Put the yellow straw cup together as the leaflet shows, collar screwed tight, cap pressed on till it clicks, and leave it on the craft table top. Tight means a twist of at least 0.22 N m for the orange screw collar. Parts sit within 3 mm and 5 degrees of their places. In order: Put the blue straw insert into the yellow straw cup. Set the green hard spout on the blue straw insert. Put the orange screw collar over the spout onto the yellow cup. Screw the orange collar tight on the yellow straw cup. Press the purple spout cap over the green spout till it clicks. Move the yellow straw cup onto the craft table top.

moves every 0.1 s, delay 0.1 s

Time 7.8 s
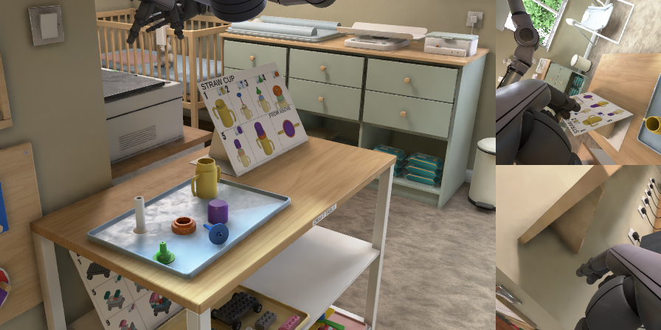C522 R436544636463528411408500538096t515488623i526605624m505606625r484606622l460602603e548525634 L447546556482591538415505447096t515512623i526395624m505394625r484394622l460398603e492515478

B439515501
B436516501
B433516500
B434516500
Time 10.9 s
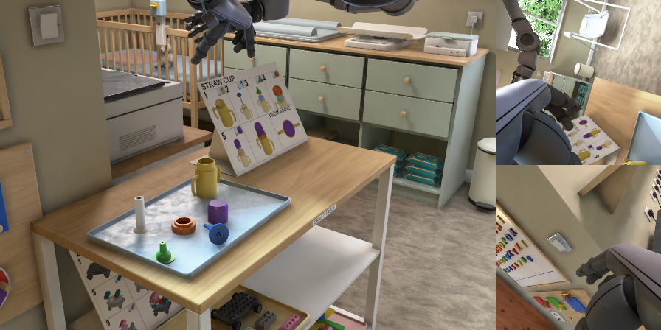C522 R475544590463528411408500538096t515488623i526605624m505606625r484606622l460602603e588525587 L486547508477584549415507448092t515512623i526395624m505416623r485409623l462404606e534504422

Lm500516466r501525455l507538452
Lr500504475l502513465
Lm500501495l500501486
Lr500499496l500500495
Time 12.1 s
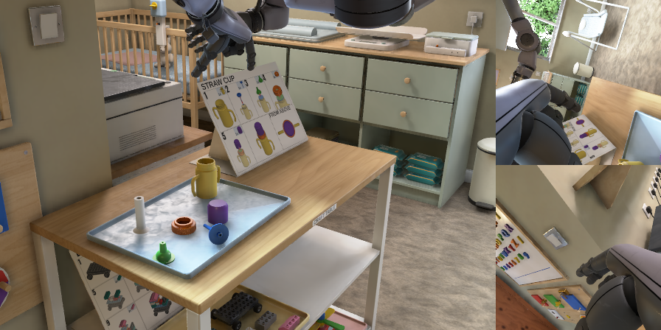C522 R475552590463528411408500538096t515488623i526605624m505606625r484606622l460602603e588532587 L486555508477584549415507448072t515512623i526396624m505456575r489460566l473462559e534510422

R500527500e500522501 L500527500e501526501
R500525500e500522501 L500525500e501525501
R500524500e500522501 L500523500e500523501
R500522500e500521500 L500522500e500522500
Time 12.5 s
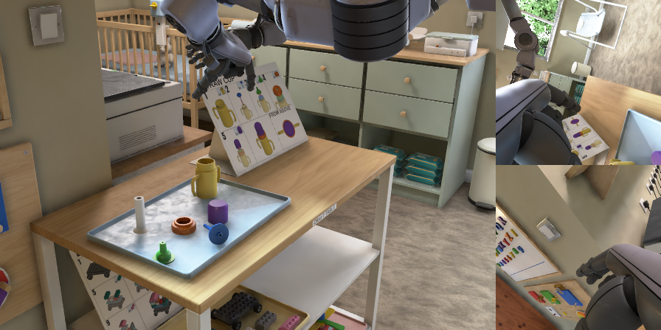C522 R475562590463528411408500538096t515488623i526605624m505606625r484606622l460602603e587541588 L486565508477584549415507448072t515512623i526396624m505456575r489460566l473462559e535520422

R500522500e500521500 L500522500e500522500
R500520500e500522500 L500520500e500520500
R500521500e500522500 L500521500e500521500
R500520500e500521500 L500520500e500520500
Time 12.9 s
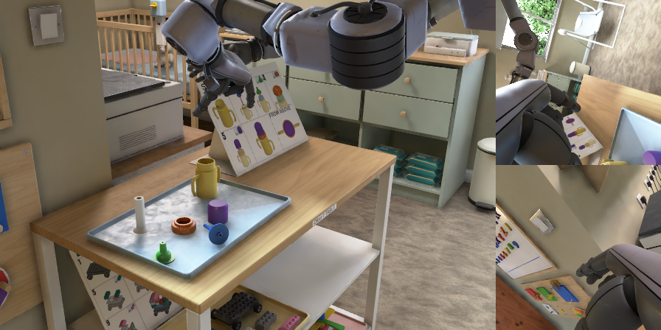C522 R475571590463528411408500538096t515488623i526605624m505606625r484606622l460602603e588549588 L486574508477584549415507448072t515512623i526396624m505456575r489460566l473462559e535529422

R500520500e500521500 L500521500e500521500
R500521500e500521500 L500521500e500521500
R500522500e500521500 L500522500e500522500
R500521500e500521500 L500521500e500521500
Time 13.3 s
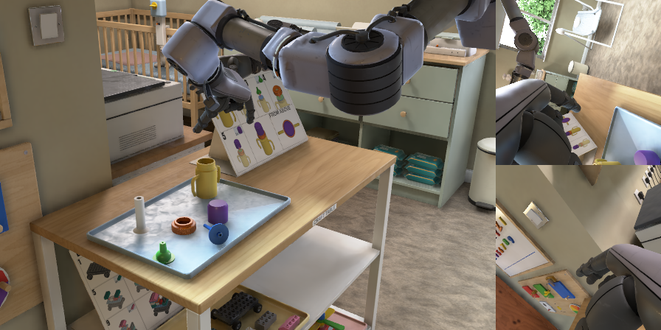C522 R475580590463528411408500538096t515488623i526605624m505606625r484606622l460602603e588558588 L486583508477584549415507448072t515512623i526396624m505456575r489460566l473462559e535538422

R500520500e500521500 L500520500e500520500
R500520500e500521500 L500520500e500520500
R500521500e500521500 L500521500e500521500
R500521500e500521500 L500521500e500521500
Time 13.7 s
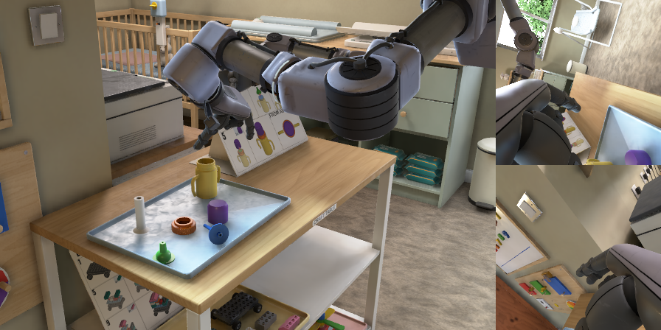C522 R475588590463528411408500538096t515488623i526605624m505606625r484606622l460602603e588567587 L486592508477584549415507448072t515512623i526396624m505456575r489460566l473462559e535546422

R500521500e500521500 L500521500e500521500
R500520500e500521500 L500520500e500520500
R500520500e500521500 L500520500e500520500
R500520500e500521500 L500520500e500520500
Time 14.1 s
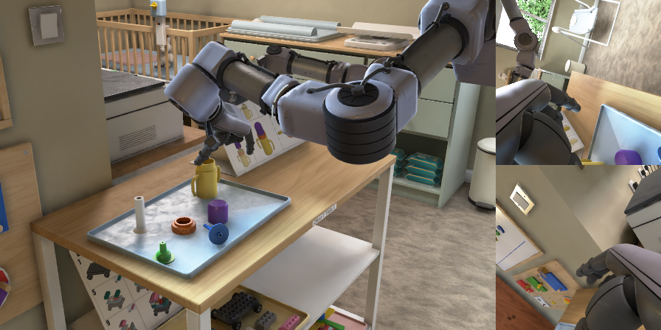C522 R475597590463528411408500538096t515488623i526605624m505606625r484606622l460602603e588575588 L486600508477584549415507448072t515512623i526396624m505456575r489460566l473462559e535555422

R500519500e500520500 L500519500e500519500
R500522500e500520500 L500521500e500521500
R500521500e500520500 L500521500e500521500
R500521500e500520500 L500521500e500521500
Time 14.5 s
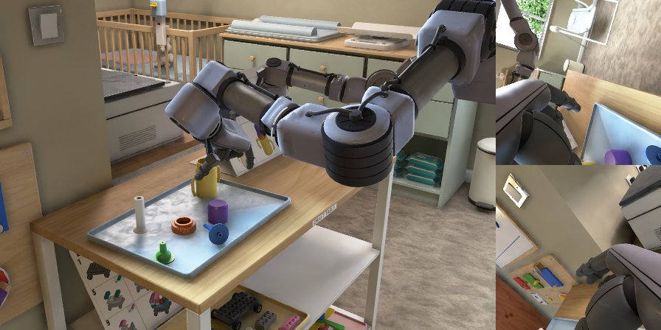C522 R475606590463528411408500538096t515488623i526605624m505606625r484606622l460602603e588584588 L486608508477584549415507448072t515512623i526396624m505456575r489460566l473462559e535563422

R499519500e500521500 L500520500e500520500
R500521500e500522500 L500521500e500521500
R500521500e500522500 L500521500e500521500
R500523500e500522500 L500522500e500522500
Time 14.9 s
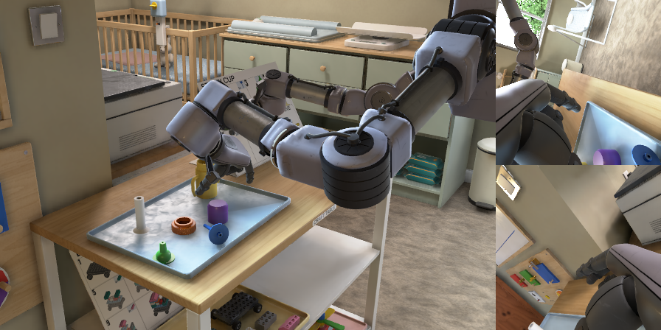C522 R475614590463528411408500538096t515488623i526605624m505606625r484606622l460602603e587592588 L485617508477584549415507448072t515512623i526396624m505456575r489460566l473462559e535572422

R500521500e500522500 L501521500e500521500
R500521500e500522500 L500522500e500522500
R500522500e500522500 L500522500e500522500
R500522500e500522500 L500522500e500522500
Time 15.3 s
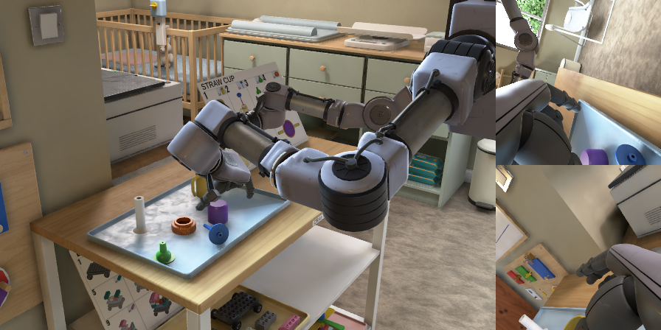C522 R475623590463528411408500538096t515488623i526605624m505606625r484606622l460602603e588601587 L486626508477584549415507448072t515512623i526396624m505456575r489460566l473462559e535581422

R500520500e500522500 L500520500e500520500
R500517500e500522499 L500518500e499518499
R500514500e500520499 L500513500e499514499
R500510500e500514499 L500509500e499510499
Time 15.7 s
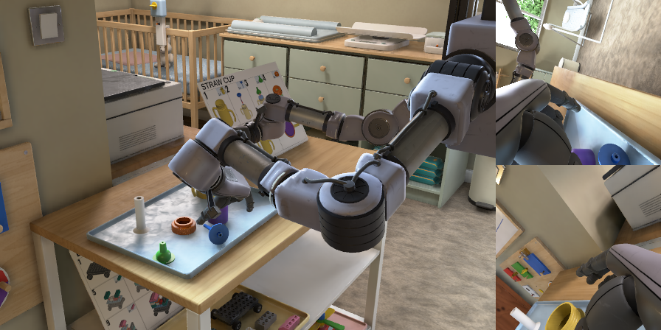C522 R475630590463528411408500538096t515488623i526605624m505606625r484606622l460602603e588610587 L486634508477584549415507448072t515512623i526396624m505456575r489460566l473462559e534589422

R500506500e500507500 L499505500
L500503500
hold
hold
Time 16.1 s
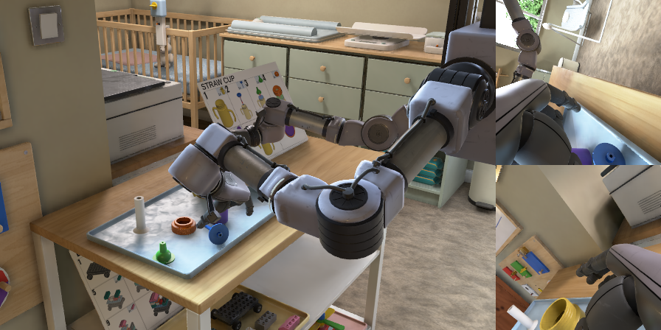C522 R475632590463528411408500538096t515488623i526605624m505606625r484606622l460602603e588614587 L486636508477584549415507448072t515512623i526396624m505456575r489460566l473462559e534592422

hold
R498507497t500501500i500499500m500499500r500499500l500499500 L498508504t500499500i500504501
R497514493t500504501i500496501m500495500r500496500l501497502 L496515508500500501500t500496501i499509501
R496519490t500507501i499493501m500492500r501492500l501495503 L495521512t500493501i499511501
R495519488t500508501i499491501m500490500r501490500l502493504 L494522512t500491501i499511500
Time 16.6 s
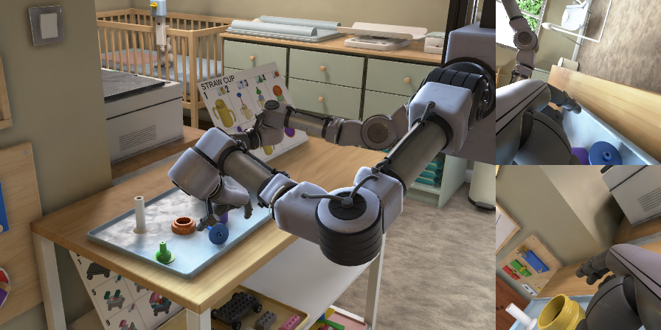C522 R474635589463528411408500538096t515490623i526603625m505605625r484604622l461601604e587613587 L485639510477584549415507448067t515511623i525400625m505456575r489460566l473462559e535598424

R494516486t500507500i499490500m500490500r501490500l502493503 L494521512t500490500i500505500
R494512487t500505500i500496500m500495500r500495500l501496502 L495518511t500489500i500505500
R495507489t500505500i500497500m500496500r500496500 L497513508500500501500t500497500i500505500m500500499
R497505492t500505501r500498500l500498501 L498510505t500484501i498520499m500500497r500500498l500500498
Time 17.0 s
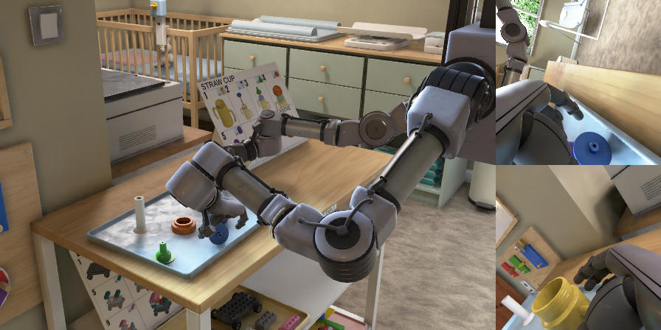C522 R472642584463527411408500538079t515499624i525592626m505593625r485593622l462593608e585610587 L483647515477584549415507448050t515498624i524410626m505456575r489460566l473462559e536611434

R498503494t500512501i500494500m500496500 L498506502t500497500i500502500m500501500r500500499l500501500
Rt500501500i500499500m500499500 Lt500488500i499507500m500501500l500500499
Rt500504500i500499500m500498500 L500500500500500500500t500504499i501492500m500500501r500500501l500500501
Rt500495499i500502500m500501500
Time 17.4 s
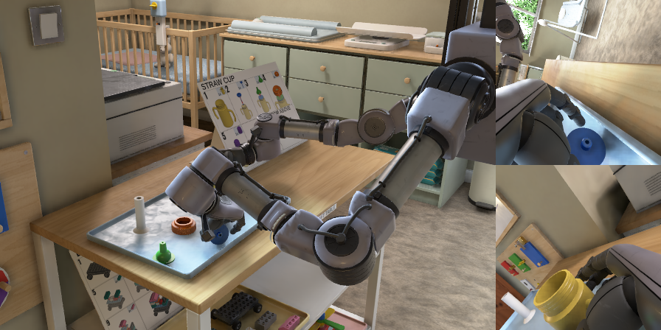C522 R471643582463528411408500538067t515508625i524589626m505590625r485591622l463591608e584609586 L482650516476584549415506448036t515489625i523420626m505457574r489460565l473463559e536614436

L500500500
Lt500502500
Li500499500
hold
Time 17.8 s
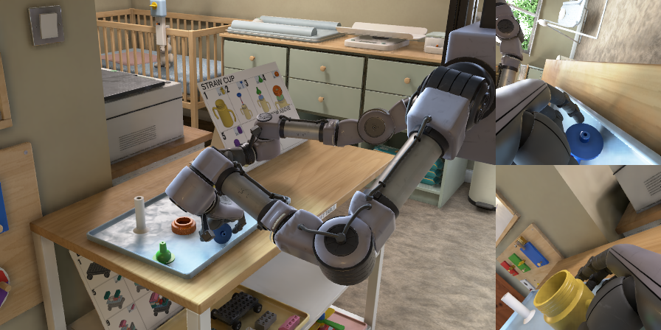C522 R471643582463528411408500538073t515503624i524590626m505591625r485591622l463591608e584609586 L482650516476584549415506448042t515493624i524415625m505456574r489460566l473462559e536614436

L501500501500498500500
L503500502500495500500
L504500502500494499500
L506500503500494499500
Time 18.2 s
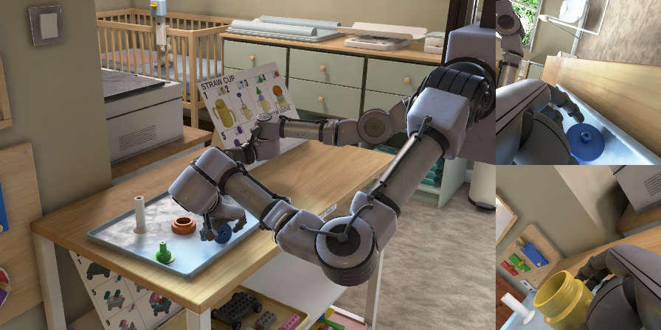C522 R471643582463528411408500538073t515503624i524590626m505591625r485591622l463591608e584609586 L483649516474584548417506444042t515493624i524415625m505456574r489460566l473462559e537614435

L505499503500495500500
hold
hold
hold
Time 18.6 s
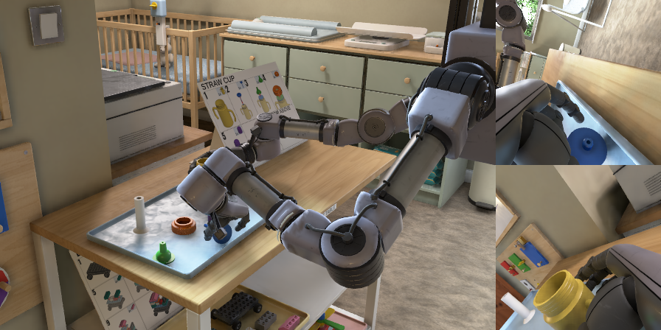C522 R471643582463528411408500538073t515503624i524590626m505591625r485591622l463591608e584609587 L484649517472584546420507440042t515493624i524415625m505456574r489460566l473462559e539612432

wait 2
Rt500505500i500498500m500496500r500497500l501497501 Lt500498500i500504500
Rt500508500i500495500m500493500r501493500l501494501 L500501500t500494500i499507500
Rt500511500i499492500m500490500r501490500l502491501 Lt500491500i499510500
Rt500511500i499490500m500490500r501490500l502491500 Lt500490500i499510500
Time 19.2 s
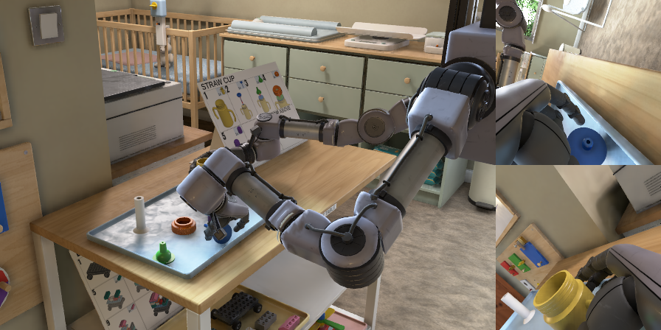C522 R471643582463528411408500538063t515508624i524587626m505585625r486586622l464585610e584609586 L484649517472584546420507440036t515489624i523420625m505456574r489460566l473462559e539612432

Rt500509500i499490500m500495500l502491500 Lt500491500i500505500
Rt500501500i500501500m500500499l501497500 Lt500503500i500501500
Rt500506500i500502500m500500499r500499500 Lt501499500i500506499m500500499r500500499l500500499
Rt500508499i500501499m500499499 Lt501496499i499508498m500500497r500500497l500500497
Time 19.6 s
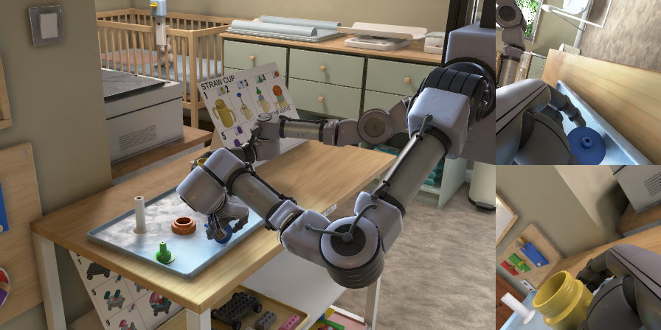C522 R471643582463528411408500538055t515511624i524581626m505581625r486580622l466577610e584609586 L484649517472584546420507440030t515486625i523424626m505456574r489460566l473462559e539612432

Rt500509499i500497499m500497500 Lt501494499i500506499
Rm500496500l500499500 Lt500491499i499507499m500500497r500500497l500500498
Ri500496500m500495500 Lm500500497r500500497l500500498
Rm500496500 Lm500500497l500500498
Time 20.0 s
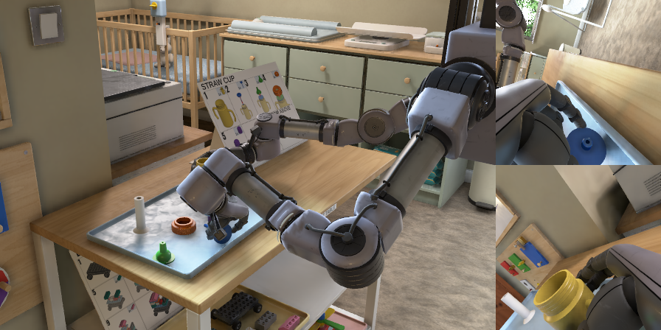C522 R471643582463528411408500538054t515513624i524582625m505581625r486581622l466577610e584609586 L484650517472584546420507440029t514485624i523426625m505456570r489460562l473462556e539612432

Ri500497500 Lt502492499i500508499m500500497r500500497l500500498
L500494501500499499500
L500483503498498499500m500500497r500499497l500499498
L498474506495494497500
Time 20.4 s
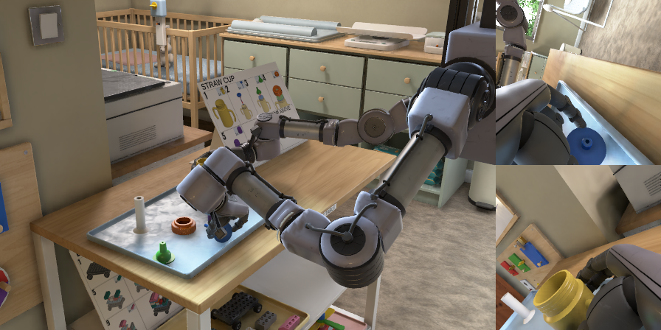C522 R471643582463528411408500538053t515513624i524581625m505581625r486581622l466577610e584609586 L484648517472584546421507439029t515485624i523426626m505456567r489460559l473462554e538612432

L497474509491488493500
L497476512487482489500m500499498r500499499l500499499
L497478515484477486500
L495478517484475483500
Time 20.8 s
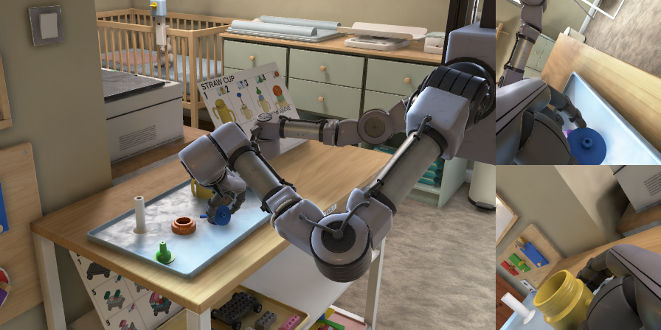C522 R471643582463528411408500538053t515513624i524581625m505581625r486581622l466577610e584609586 L483638520475593528434505425029t515485624i523426626m505456564r488458557l473461552e535613437

L494479519485474481500
L493481519486474479500
L493482519488473478500
L492483519490474477500
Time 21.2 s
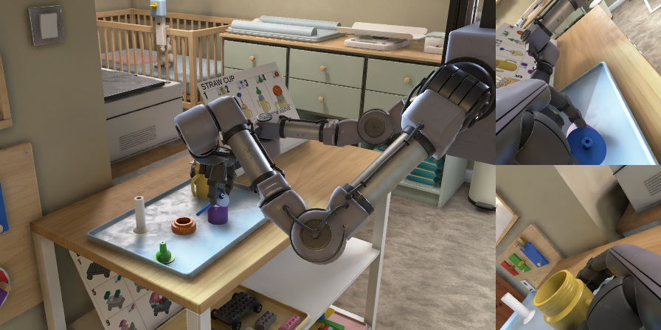C522 R471643582463528411408500538053t515513624i524581625m505581625r486581622l466577610e584609586 L482630527497600502467501406029t515485624i523426626m505455564r488458557l472461552e529620459

L492485519492474476500
L492486520495474476500
L491486520497474476500
L491485523500474476500
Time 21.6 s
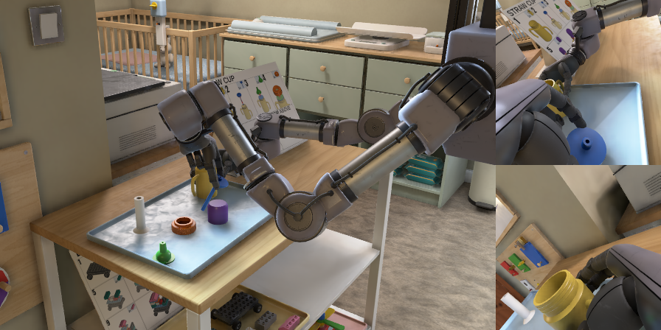C522 R471643582463528411408500538053t515513624i524581625m505581625r486581622l466577610e584609586 L480624535531595498503497400029t515485624i523426626m505455564r488458557l472461552e524619476

L490483528502474477500
L489481536503478480500
L487478544503485486500
L487478550502490491500
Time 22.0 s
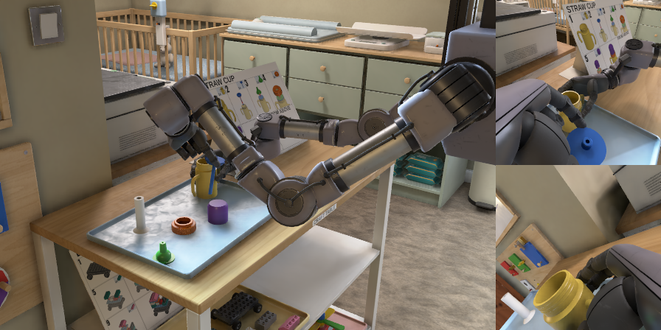C522 R471643582463528411408500538053t515513624i524581625m505581625r486581622l466577610e584609586 L476616548557581514534493406029t515485624i523426626m505455564r488458557l472461552e520615484

L487479553502492493500
L487484551502492494500
L488488547502493496500
L490493540502494497500
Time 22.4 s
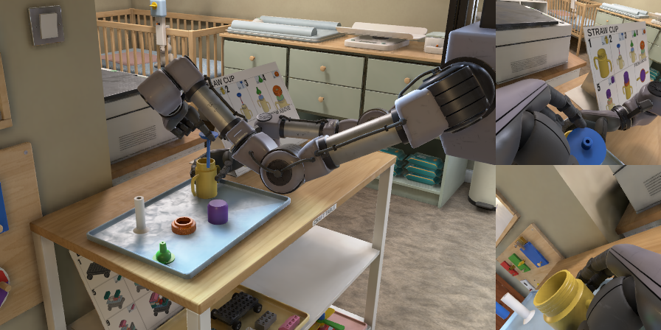C522 R471643582463528411408500538053t515513624i524581625m505581625r486581622l466577610e584609586 L471608569564574523543491410029t515485624i523426626m505455564r488458557l472461552e518606504

L493499531502496498500
L496502518
L498503508
hold
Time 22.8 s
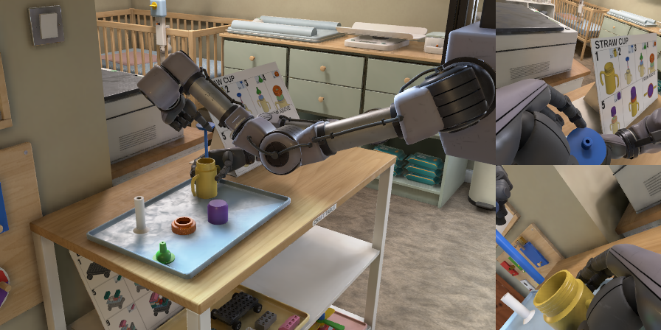C522 R471643582463528411408500538053t515513624i524581625m505581625r486581622l466577610e584609586 L469607581565571527547491412029t515485624i523426626m505455564r488458557l472461552e518599513

hold
L500500499
L500507499
L499520499500499501500
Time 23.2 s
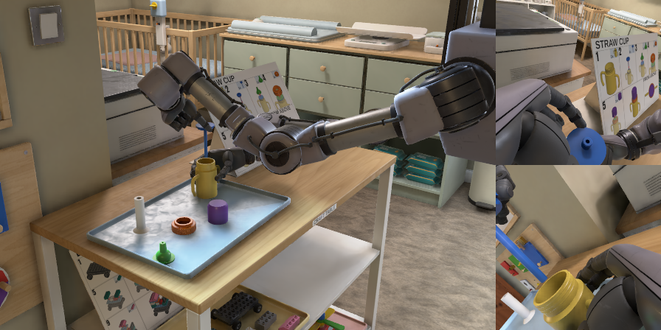C522 R471643582463528411408500538053t515513624i524581625m505581625r486581622l466577610e584609586 L469607581564571528547491412029t515485624i523426626m505455564r488458557l472461552e518599514

L500533500
R501500500 L500541500499500501500
L500542500
L500536500
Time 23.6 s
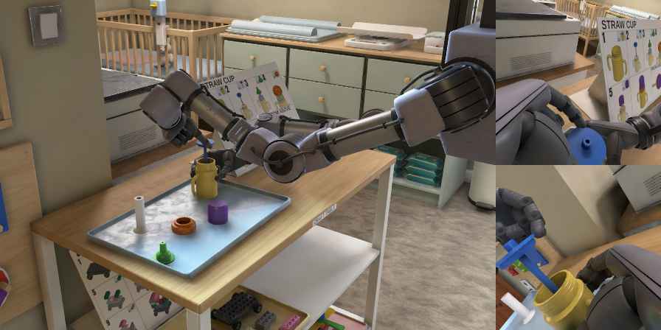C522 R471643582463528411408500538053t515513624i524581625m505581625r486581622l466577610e584609586 L469621581564572527548491412029t515485624i523426626m505455564r488458557l472461552e520603513

L500526500
L500516500
L500510500
L500507500
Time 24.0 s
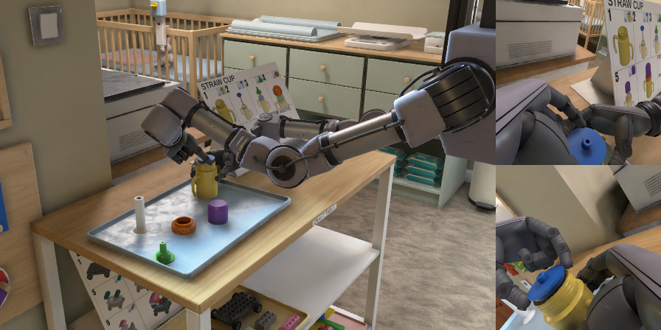C522 R471643582463528411408500538053t515513624i524581625m505581625r486581622l466577610e584609586 L469630581563572527547491412029t515485624i523426626m505455564r488458557l472461552e521606512

L500504500
hold
Rt501508499m500496499
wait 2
Lt500496500i500504499
Lt499500500i500501500
Lt500501500i500499500
hold
